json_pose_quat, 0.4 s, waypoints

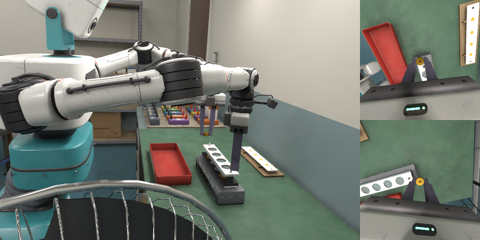R 568 -106 151, 0 0 -100, -41 -91 0, 27. L 571 221 146, 0 0 -100, 99 -10 0, 26. Base. Camera 250 -810 483, 19 95 -26, 98 -18 5
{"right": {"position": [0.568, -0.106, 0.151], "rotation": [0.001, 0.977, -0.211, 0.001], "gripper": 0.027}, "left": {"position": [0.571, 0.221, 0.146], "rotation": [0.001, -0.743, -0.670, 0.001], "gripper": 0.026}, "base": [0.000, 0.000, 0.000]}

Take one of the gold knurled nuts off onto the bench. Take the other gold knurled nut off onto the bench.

{"right": {"position": [0.562, -0.140, 0.085], "rotation": [-0.001, 0.871, -0.491, -0.003], "gripper": 0.021}, "left": {"position": [0.565, 0.256, 0.085], "rotation": [-0.001, -0.910, -0.414, 0.001], "gripper": 0.022}}
